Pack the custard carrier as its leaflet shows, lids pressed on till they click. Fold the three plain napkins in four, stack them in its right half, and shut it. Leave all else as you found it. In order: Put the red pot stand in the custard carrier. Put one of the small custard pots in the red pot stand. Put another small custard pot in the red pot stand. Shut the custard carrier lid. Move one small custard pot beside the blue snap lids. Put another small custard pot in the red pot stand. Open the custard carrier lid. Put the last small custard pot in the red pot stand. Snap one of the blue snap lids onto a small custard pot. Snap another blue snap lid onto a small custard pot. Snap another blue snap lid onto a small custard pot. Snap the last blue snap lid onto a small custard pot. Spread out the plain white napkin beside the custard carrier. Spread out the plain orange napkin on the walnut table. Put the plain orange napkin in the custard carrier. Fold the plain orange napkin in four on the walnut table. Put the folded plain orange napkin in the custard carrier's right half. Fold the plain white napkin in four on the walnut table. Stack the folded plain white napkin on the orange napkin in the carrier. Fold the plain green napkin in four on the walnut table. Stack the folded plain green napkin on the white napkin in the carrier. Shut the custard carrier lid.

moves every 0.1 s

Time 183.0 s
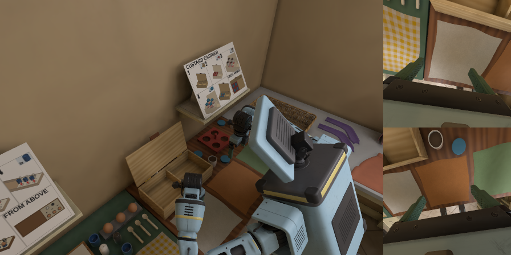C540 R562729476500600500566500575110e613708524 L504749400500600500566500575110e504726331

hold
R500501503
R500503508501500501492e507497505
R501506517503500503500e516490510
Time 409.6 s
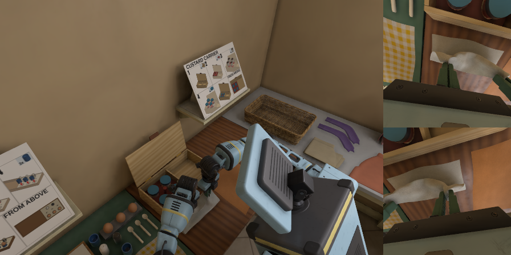C540 R522759431500600500566500575010e589706471 L499760405500600500566500575002e481719331

R499503501498500498500 L499503501498500498500
R498505502497500496500 L499505501496500496500
R498507503495500494500 L498507502495500495500
R498510505494500493500 L497510503494500493500
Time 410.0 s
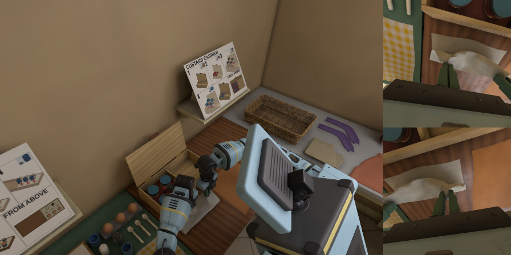C540 R522761431506600494566500575010e588709470 L498762405506600495566500575002e481720333

R497512505493500492500 L497512503493500492500e503503512
R497512505493500492500 L497512503492500491500e503497513
R497511506493500492500 L496511503492500491500e503494513
R497511506493500491500 L496511504492500492500e505500515
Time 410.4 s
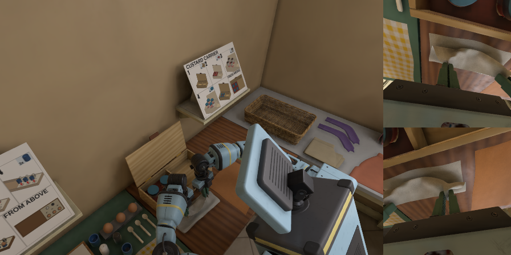C540 R521767434518597484566500575010e584714467 L497767407519597483566500575002e483720339

R496511505493500491500 L497511504493500492500e505500516
R497510504494500493500 L497510503494500493500e505499514
R498509504495500494500 L497508502495499494500e504499512
R498505503497500496500 L498505501496500496500
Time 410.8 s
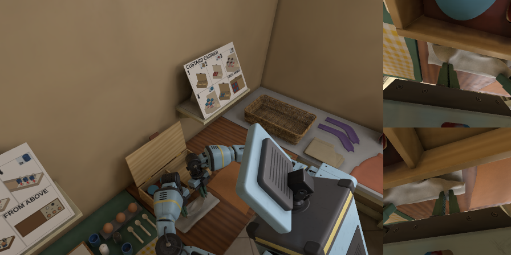C540 R519771436529592474566500575010e580718461 L495771408530592474566500575002e485719345

R499504501498500497500 L499504500497500498500
R500501501499500499500 L500501501499500499500
hold
R500500500
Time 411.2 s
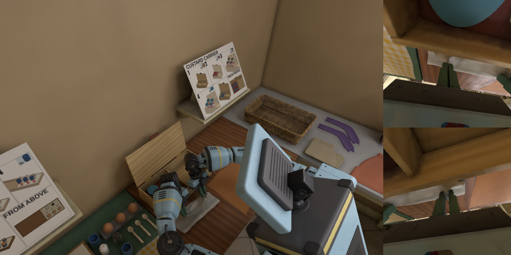C540 R519772436532591472566500575010e579719460 L495772408532591472566500575002e486720347

hold
hold
R500498499 L500498499
R501496499 L501496498
R503492498501500501500 L502492498501500501500
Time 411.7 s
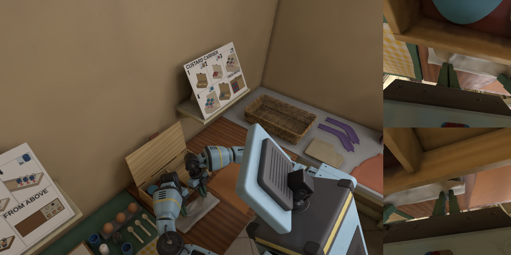C540 R519771436531591473566500575010e579719460 L495771408531591472566500575002e485720346

R504489497 L504489497502500502500e497488493
R505485496501500502500 L506485495502500502500e496482492
R506482495502500502500 L506483494502500502500e496484490
R507481494502500502500 L507481494e497489490
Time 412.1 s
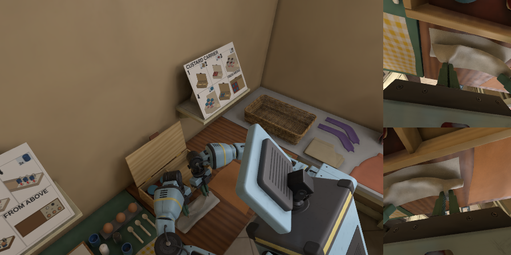C540 R522764434529593475566500575010e581715464 L498764406528593475566500575002e484714343

R506479494501500502500 L507479494502500502500e498488492
R507480493501500502500 L508480493
R507479493 L508480493501500501500
R508481493501500500500 L508481493
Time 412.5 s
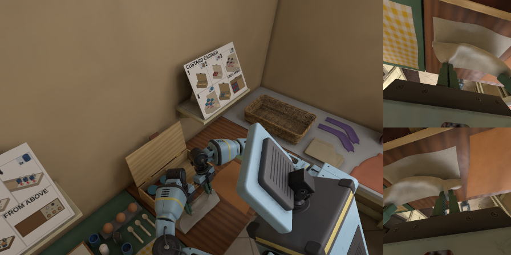C540 R525755431526594477566500575010e584710466 L501755403526594477566500575002e483709339

R508479493 L508479493501500500500e499483492
R509480492e505488504 L508480492e499478492
R509480492e506485503 L509479492
R508479492e505483502 L509479493
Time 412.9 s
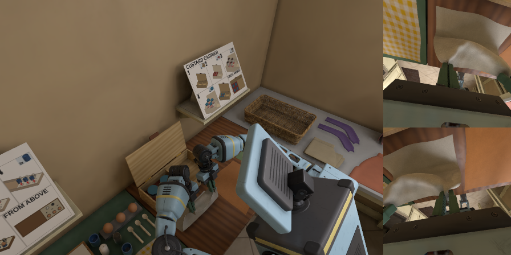C540 R529745427526594477566500575010e586704468 L505746399526594478566499575002e483702335

R508480492e506481501 L509481492e500496498
R509481492500500500500e505484501 L509481492e501490496
R509480492e505487502 L509480492e503481493
R510480492e505489501 L510480491e503480492
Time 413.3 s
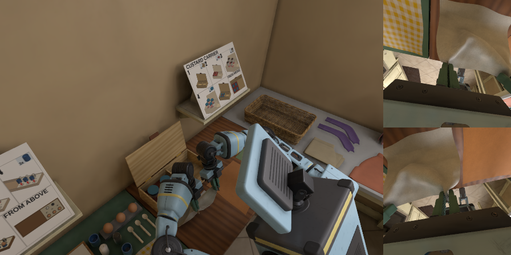C540 R533737424526594478566500575010e588697468 L509737396526594478566500575002e483696333

R510481491e504489501 L510481491e503485493
R510481491 L510482491e502489494
R510481491 L510482491e502490494
R511482490 L511482490
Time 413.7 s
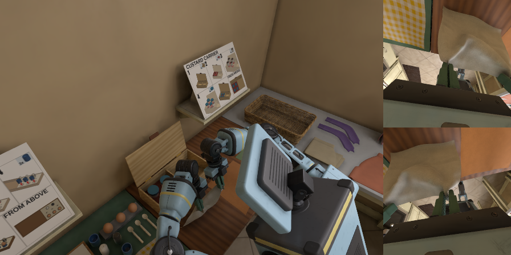C540 R537728420526594478566500575010e590692468 L514729392526594478566500575002e484690330

R511483490 L512482490
R511484490 L511484490
R511486490 L510486490
R510489492 L510488491
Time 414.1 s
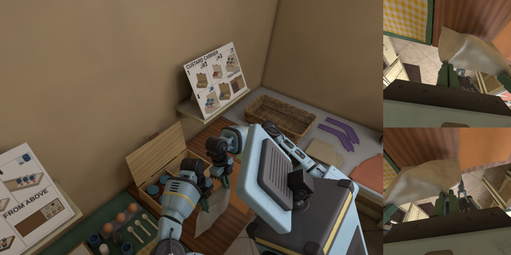C540 R542722415526594478566500575010e592689468 L519722387526594478566500575002e485687327

R507491494 L508491493
R505493495 L506494496
R503496496 L503496497
hold
